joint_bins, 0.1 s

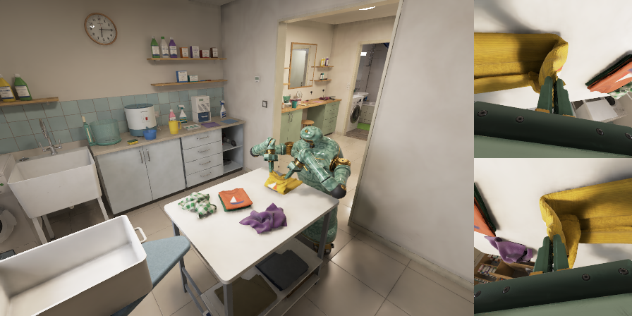R joints 110 32 -54 113 -134 116 123, 572 -65 920, 31 41 -86, -94 -2 -34, 4. L joints 105 30 -48 117 -142 125 124, 560 72 920, 33 -40 -86, 94 4 34, 4. Torso joints 74. Base. Camera 1607 932 1637, -54 -74 -40, -80 60 -2

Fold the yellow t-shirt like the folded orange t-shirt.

123 128 127 128 127 125 128 5 123 129 127 128 127 124 128 0 133 128 128 128
